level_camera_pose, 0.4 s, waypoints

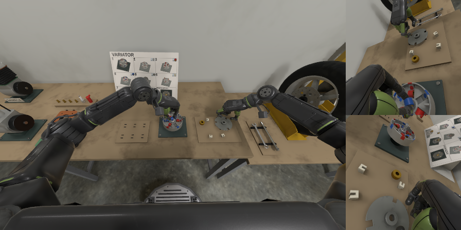R 294 520 387, -1 100 0, -95 -1 31, 24, tips 16 20 106, 16 75 108, 6 44 75, -10 40 66, -21 39 60. L -6 450 345, 2 100 -4, -88 0 -48, 3, tips 15 -33 124, 16 -57 126, 7 -45 63, -10 -42 56, -22 -42 51. Base. Head -1 51. Camera 1352, 0 78 62, 100 0 0
R574630347499600500405499531024t500500500i500500500m500500500r500500500l500500500 L499613336502600496412500452003t500500500i500500500m500500500r500500500l500500500 B500500500 E500500

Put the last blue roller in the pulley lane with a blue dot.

R573630347499600500405499531025r499500499 L503619336504600495414501449000t502486495i502514495
